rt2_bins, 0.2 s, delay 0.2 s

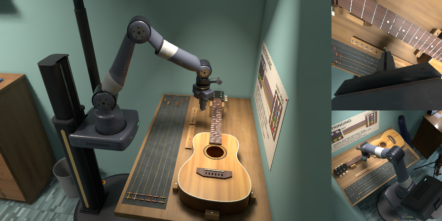R 520 133 125, 1 9 -100, 67 -74 -6, 4. Base. Camera 569 -975 816, -18 82 -54, 98 19 -4

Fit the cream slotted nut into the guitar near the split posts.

0 138 151 130 133 129 100 255 128 128 128
